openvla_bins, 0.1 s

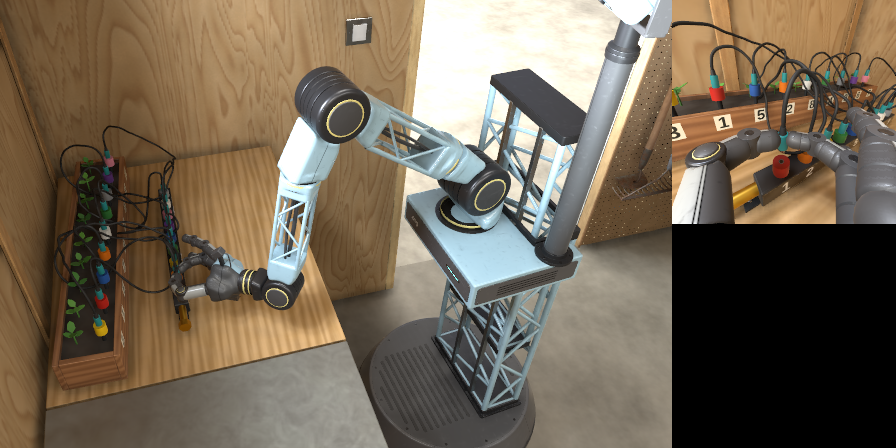R -387 118 1509, -96 -10 27, 27 -63 73, 5, tips 0 -16 157, 30 91 178, 0 12 160, -30 91 178. Base. Camera 2073, 2 -75 -66

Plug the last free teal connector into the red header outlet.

128 128 128 128 128 128 0 128 128 128 128 128 128 128 128 128 128 128 128 128 128 128
